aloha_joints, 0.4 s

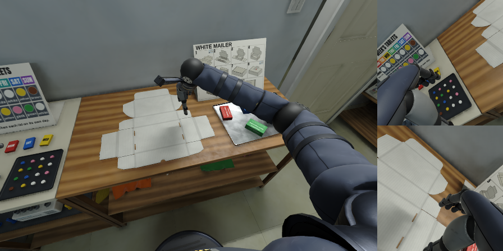R joints 64 28 -62 90 43 -85 51, 621 -120 167, -12 0 -99, 99 0 -12, 83, tips 15 1 126, 21 97 126, 4 101 125, -12 101 122, -28 100 104. L joints -7 69 30 122 69 -86 20, 430 434 268, -3 0 -100, -100 0 3, 95, tips 15 8 124, 21 -102 126, 4 -102 125, -12 -102 122, -28 -101 104. Torso joints 728. Base. Head -14 50. Camera 125 -19 635, 62 -16 -77, -24 -97 0
[-0.130, 1.199, 0.528, 2.129, 1.209, -1.504, 0.344, 0.99, 0.015, 0.008, 0.124, 0.021, -0.102, 0.126, 0.004, -0.102, 0.125, -0.012, -0.102, 0.122, -0.028, -0.101, 0.104, 1.125, 0.494, -1.086, 1.563, 0.757, -1.482, 0.888, 0.87, 0.015, 0.001, 0.126, 0.021, 0.097, 0.126, 0.004, 0.101, 0.125, -0.012, 0.101, 0.122, -0.028, 0.100, 0.104, 0.728, 0.000, 0.000, 0.000, -0.246, 0.873]

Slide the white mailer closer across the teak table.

[0.147, 1.207, -0.051, 2.065, 1.009, -1.296, 0.501, 0.86, 0.015, 0.003, 0.124, 0.021, -0.100, 0.126, 0.004, -0.099, 0.125, -0.012, -0.099, 0.122, -0.028, -0.099, 0.105, 1.081, 0.526, -1.091, 1.499, 0.746, -1.382, 0.833, 0.75, 0.015, 0.012, 0.127, 0.021, 0.090, 0.127, 0.004, 0.094, 0.125, -0.012, 0.096, 0.122, -0.028, 0.097, 0.106, 0.729, 0.000, 0.000, 0.000, -0.245, 0.873]
